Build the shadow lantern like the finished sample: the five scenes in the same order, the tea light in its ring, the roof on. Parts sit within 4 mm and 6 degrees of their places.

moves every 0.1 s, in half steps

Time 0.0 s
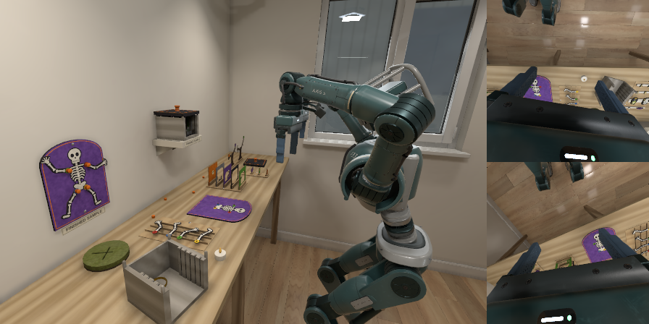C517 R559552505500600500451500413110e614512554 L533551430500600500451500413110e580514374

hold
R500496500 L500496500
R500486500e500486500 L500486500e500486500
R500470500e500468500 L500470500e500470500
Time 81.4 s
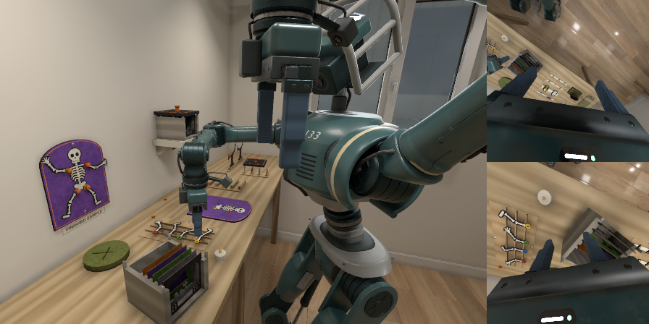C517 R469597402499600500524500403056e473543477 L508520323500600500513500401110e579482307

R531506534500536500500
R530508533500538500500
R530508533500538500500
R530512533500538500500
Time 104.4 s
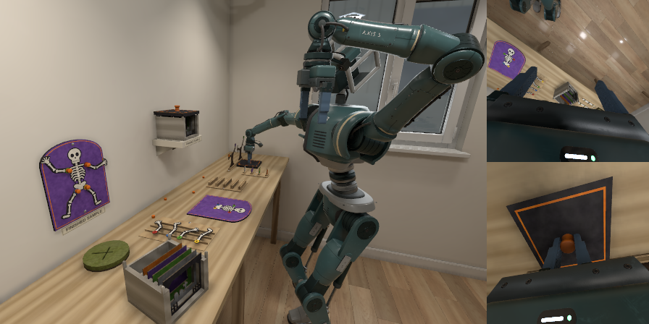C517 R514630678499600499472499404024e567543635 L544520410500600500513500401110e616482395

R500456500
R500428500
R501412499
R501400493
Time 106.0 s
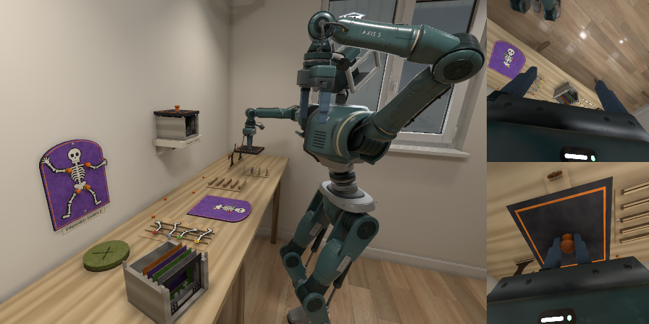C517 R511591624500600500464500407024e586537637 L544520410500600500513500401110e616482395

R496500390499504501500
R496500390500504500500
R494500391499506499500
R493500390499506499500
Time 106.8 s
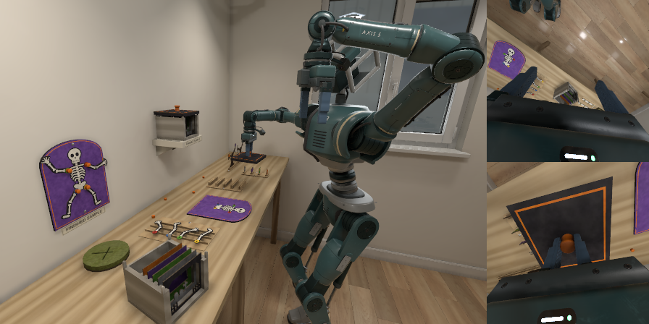C517 R509591578499600500458500409024e563539634 L544519410500600500513500401110e616482395

R494500391500506500500e411500464 Le501500499
R494500391499506499500e405502456
R494500391
R496500393500506500500
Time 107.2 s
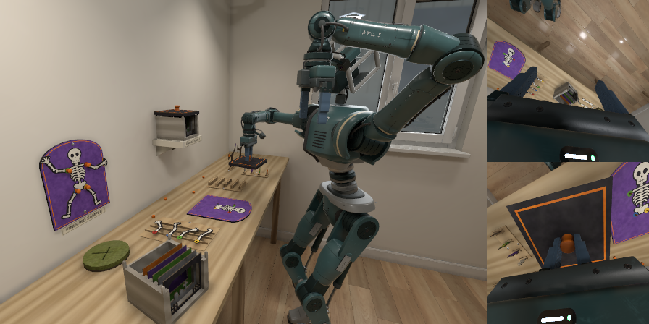C517 R508591555500600500455500411024e543540624 L544520410500600500513500401110e616482395

R496498393500506500500
R494498391499506501500
R493500393499504501500
R494500391500504500500e429498409
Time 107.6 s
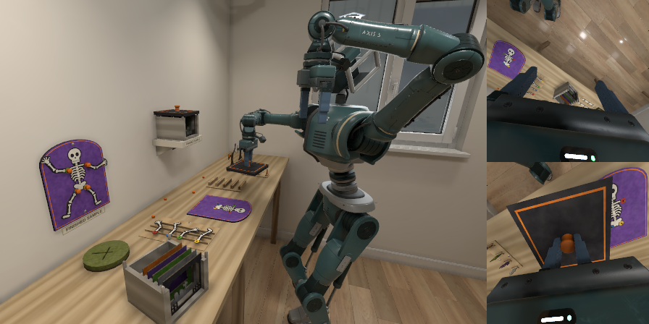C517 R507591532500600500451500413024e525541608 L544520410500600500513500401110e615482395

R496500393499506499500e438494408
R496500393
R494500394499504501500
R495500400500504500500
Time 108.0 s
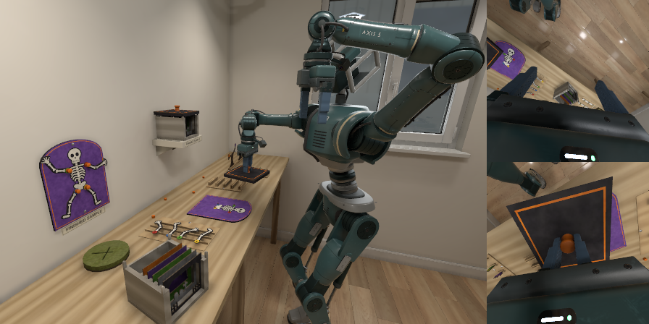C517 R506591510500600500448500415024e513540587 L544520410500600500513500401110e615482395

R495500411500504500500
R496500431499504501500
R498500452
R499498475
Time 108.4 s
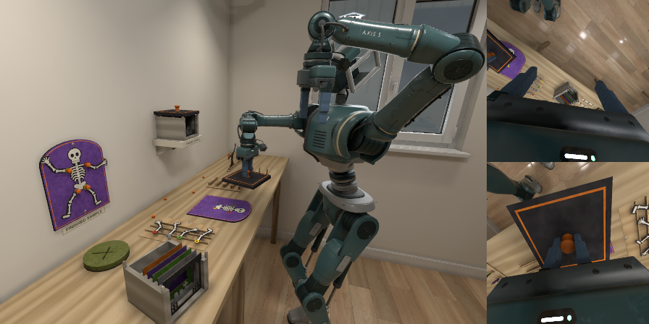C517 R505591496500600500446500416024e509541572 L544520410500600500513500401110e616482395

hold
hold
hold
B501501500
B503505500
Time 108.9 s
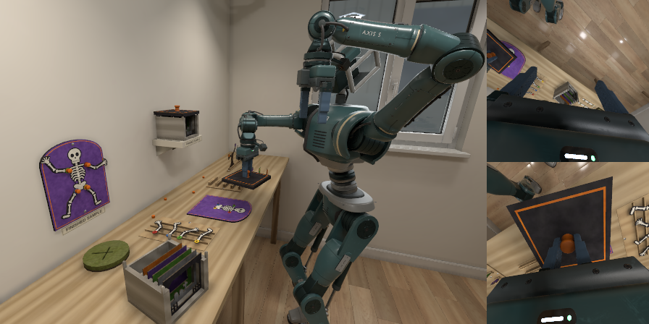C517 R505591496500600500446500416024e508541571 L544519410500600500513500401110e615482394

B505512500
B508518500
B510523500
B513527500
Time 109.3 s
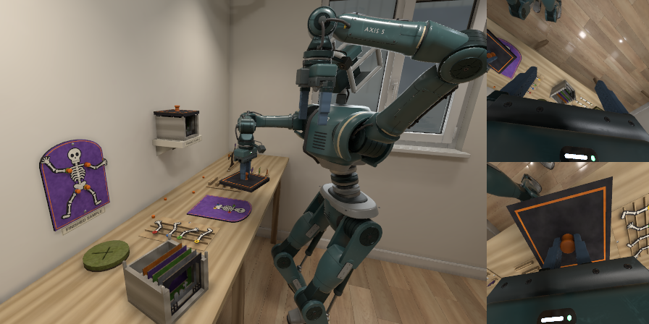C517 R502591487500600500446500416024e506541564 L542520402500600500513500401110e613482387

B514531500
B516534500
B517536500
B517537500
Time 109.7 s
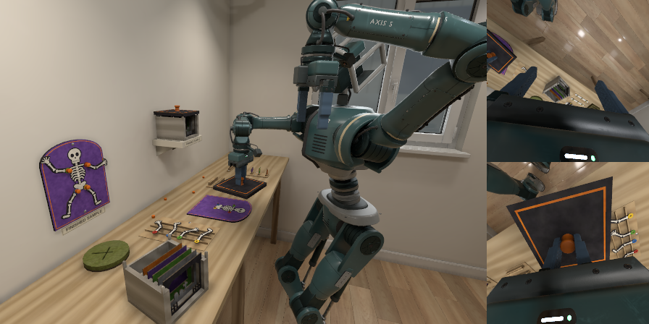C517 R498591472500600500446500416024e502541549 L537520386500600500513500401110e609482373

B517537500
B516536500
B515533500
B514529499
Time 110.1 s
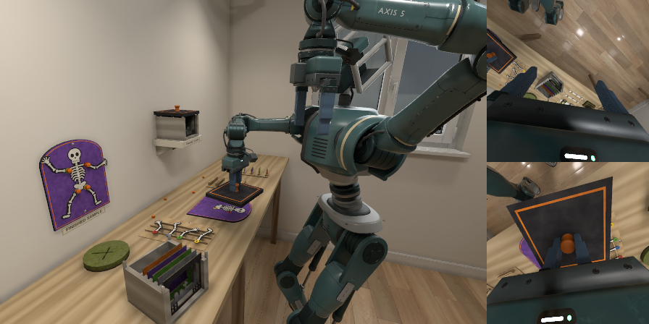C517 R493591456500600500446500416024e497541533 L532520371500600500513500401110e604482357

B512525499
B510521500
B507516500
B504510500
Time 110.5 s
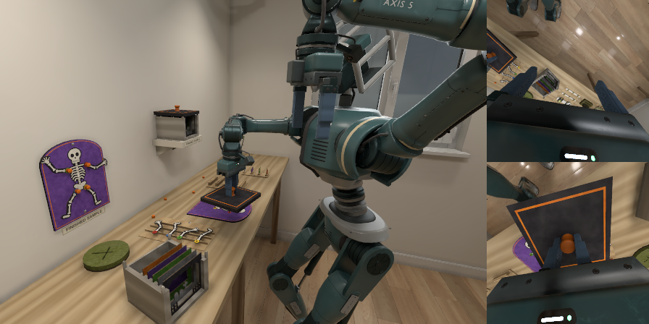C517 R490591448500600500446500416024e494541524 L529520362500600500513500401110e601482347

hold
R500500503 B503503500
B507508500
B511516500
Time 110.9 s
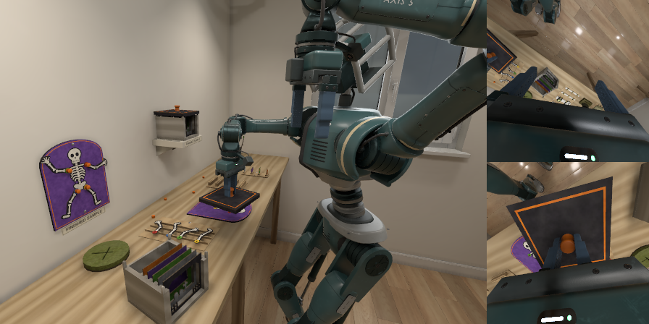C517 R489591446500600499446499416024e493541521 L528519360500600499513499401110e599482345

B515522500
B519527500
B523531500
B525534500
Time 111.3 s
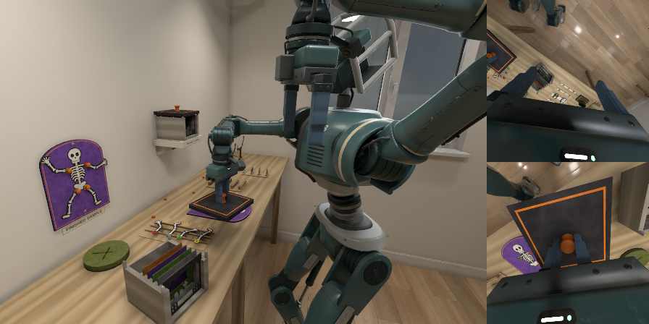C517 R482591433500600500446500416024e487541510 L521519347500600499513500401110e593482333

B526536501
B526537501
B525536500
B524534500
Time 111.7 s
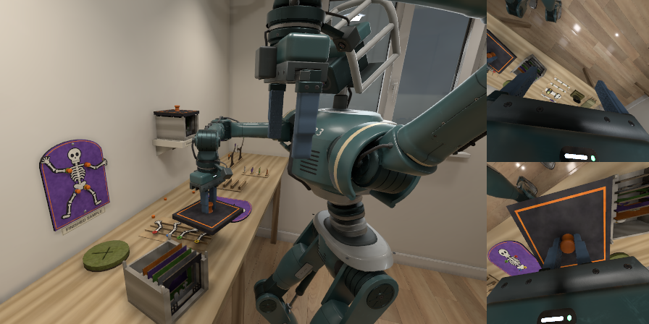C517 R473591416500600500446500416024e478541493 L512520330500600500513500401110e585482316

B523531500
B520528500
B517523500
B513518500
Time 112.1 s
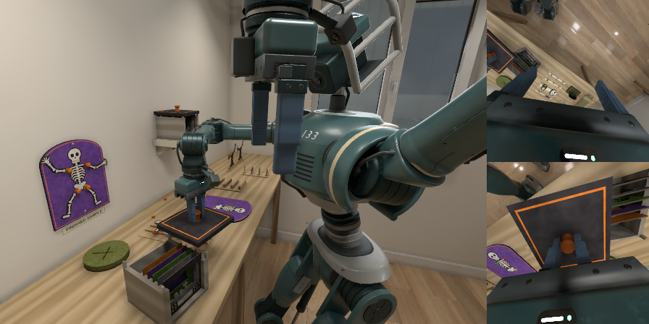C517 R467591404500600500446500416024e471541480 L506520318500600500513500401110e578482303

B508512500
B503506500
hold
hold
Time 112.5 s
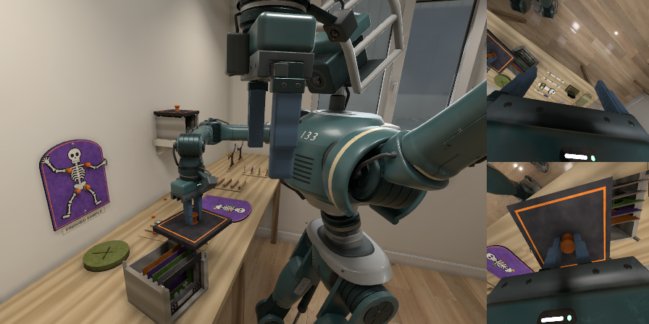C517 R466591401500600500446500416024e469541476 L505520316500600500513500401110e576482300

hold
hold
hold
hold
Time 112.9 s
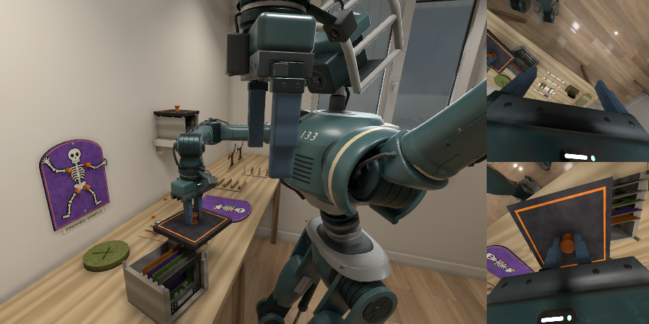C517 R466591401500600500446500416024e469541476 L505520316500600500513500401110e576482300

R491504486
R482508470
R473512453
R465516443
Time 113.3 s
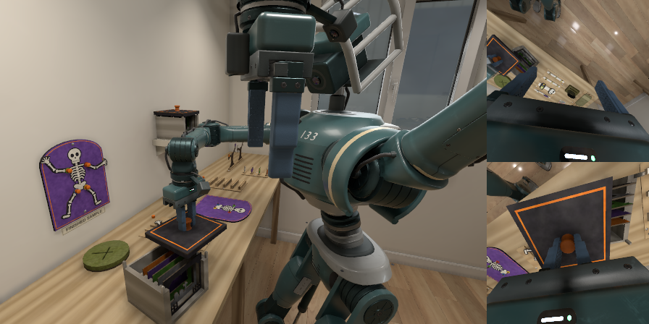C517 R461593394500600500446500416024e468541471 L505520316500600500513500401110e576482300

R462516441
R462516443
R470512453
R477512465
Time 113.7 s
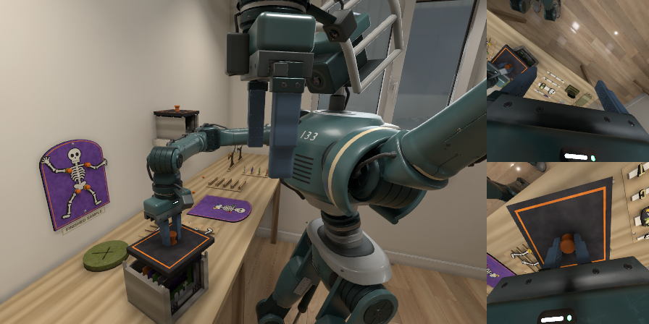C517 R454596383500600500446500416024e469543458 L505520316500600500513500401110e576482300

R483510474
R486508479
R492504488501500501500
hold
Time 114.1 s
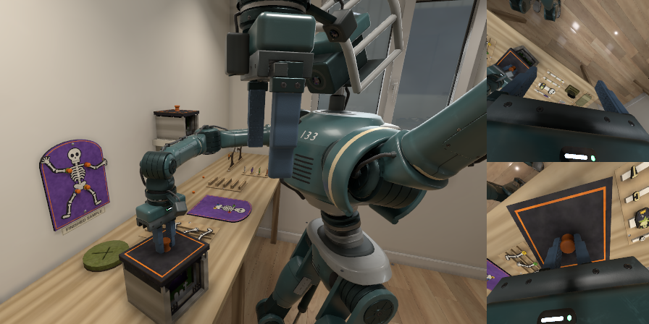C517 R452598380500600501446500416024e469544453 L505520316500600500513500401110e576482300

hold
hold
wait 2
R500502500
R500504500
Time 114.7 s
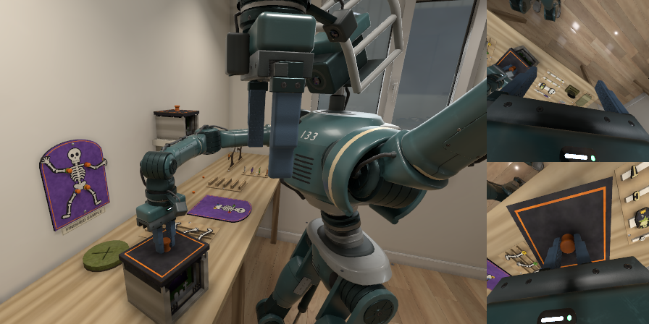C517 R452598380499600501446500416024e469544453 L505520316500600500513500401110e576482300

R500508500
R500510500
R500512500
R500512500
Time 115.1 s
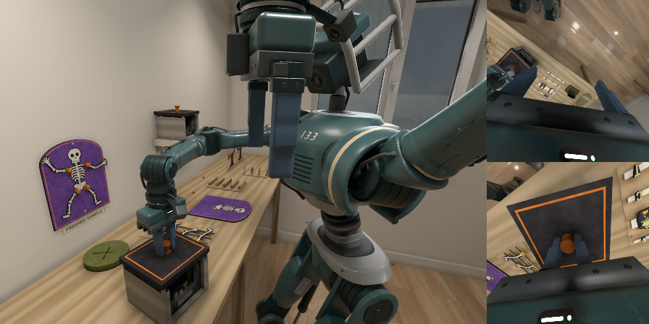C517 R452600380499600501446500416024e469545453 L505520316500600500513500401110e576482300

R500512500
R500512500
hold
hold
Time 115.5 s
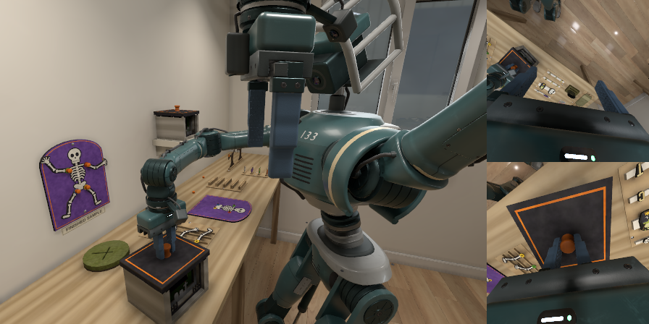C517 R452602380500600500446500416024e470546453 L505520316500600500513500401110e576482300

hold
R500500500500500500532
hold
hold
hold
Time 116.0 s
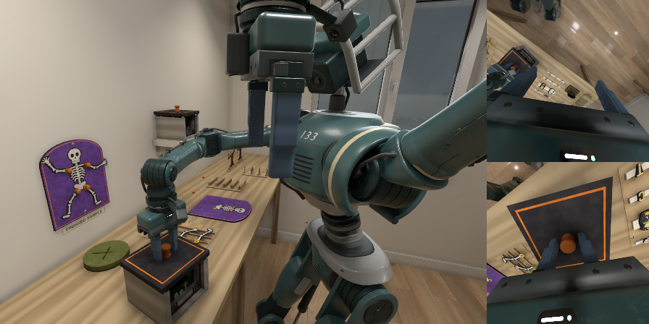C517 R452602380500600500446500416043e470546453 L505520316500600500513500401110e576482300

hold
hold
hold
hold
R500480500
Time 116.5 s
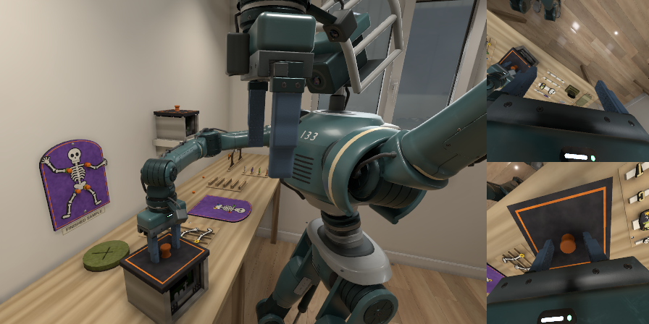C517 R452602380500600500446500416056e470546453 L505520316500600500513500401110e576482300

R500458500e499474504
R500438503e497464506
R503428508500500500540e496458510
R507430528500500500540
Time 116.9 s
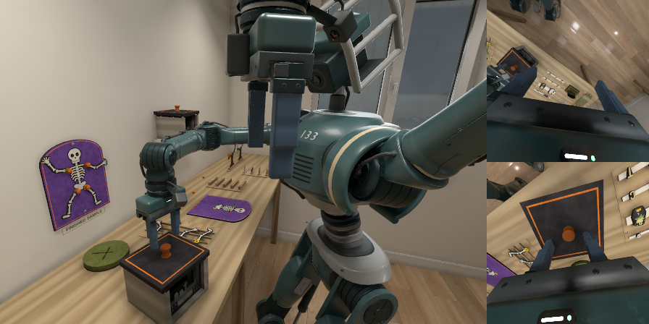C517 R452590381499600500446500416058e469540454 L505520316500600500513500401110e576482300

R512442549500500500540
R518460571500500497540
R523470587501500499534
R524474595
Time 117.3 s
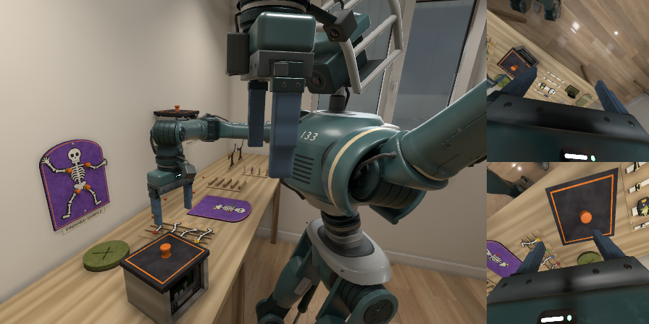C517 R456581394500600500446500416094e468536468 L505520316500600500513500401110e576482300

R524476595
R522478588
R520480578e519488577
R518486560
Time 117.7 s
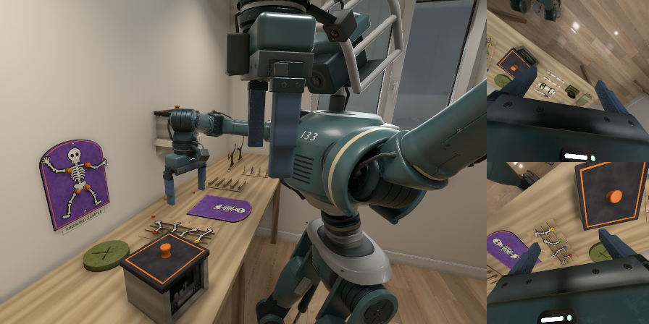C517 R460576413499600500446500416110e471534486 L505520316500600500513500401110e576482300

R510490542
R505494521
R502498507
hold
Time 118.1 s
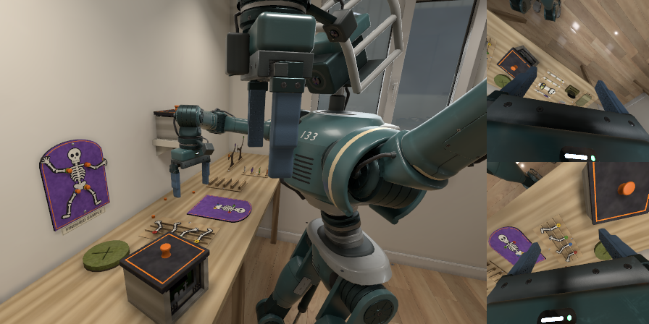C517 R462574419499600501446500416110e473533491 L505520316500600500513500401110e576482300

hold
hold
hold
hold
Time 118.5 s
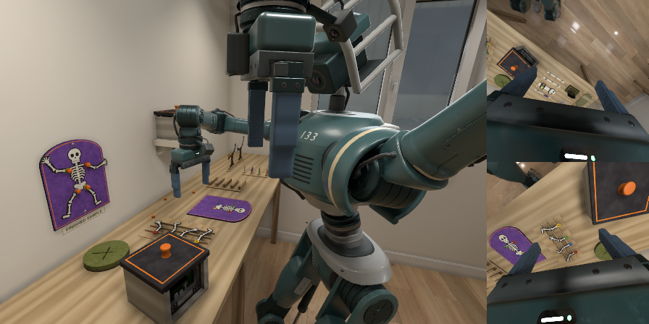C517 R462574419500600501446500416110e473533491 L505520316500600500513500401110e576482300

hold
hold
hold
hold
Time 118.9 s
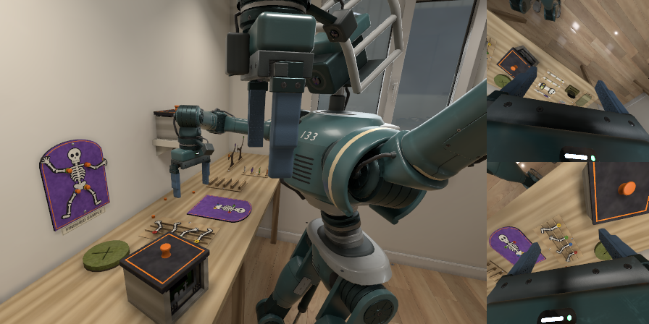C517 R462574419500600501446500416110e473533491 L505520316500600500513500401110e576482300

done
